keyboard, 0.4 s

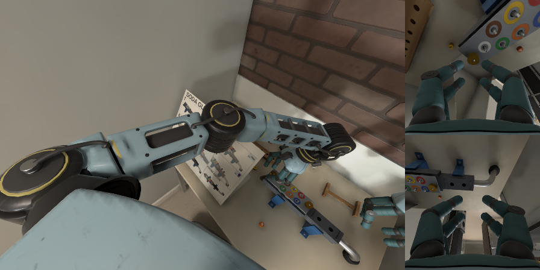R 456 444 34, -25 94 -23, 69 0 -72, 33, tips 19 -24 131, 19 25 131, -19 24 131, -19 -24 131. L 261 510 217, -34 94 2, -6 0 -100, 29, tips 19 23 131, 19 -23 131, -19 -22 131, -19 22 131. Base. Camera 1497, 0 80 60, 100 0 0

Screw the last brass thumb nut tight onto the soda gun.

L> d8 f1 s10 q49 x1
